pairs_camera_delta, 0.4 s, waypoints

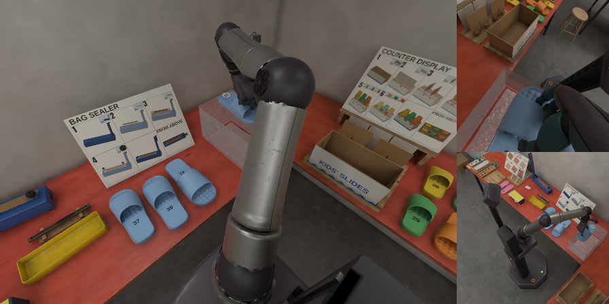R 65 -192 786, -9 31 95, 64 74 -18, 38, tips 14 11 124, 15 83 125, 7 45 62, -10 43 56, -22 42 51. Base. Head -42 48. Camera 1527, 0 -67 -74

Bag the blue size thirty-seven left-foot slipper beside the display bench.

position x=+31 y=-16 z=+23 rotation rx=-0.4 ry=-0.5 rz=+1.7 grip=-16 thumb thumb_x=+2 thumb_y=+13 thumb_z=-1 index index_x=+1 index_y=-9 index_z=+0 middle middle_x=+0 middle_y=+0 middle_z=+1 ring ring_x=+0 ring_y=+0 ring_z=+0 little little_x=+0 little_y=+0 little_z=+0 | base forward=+0 left=+0 turn_left=+0.0
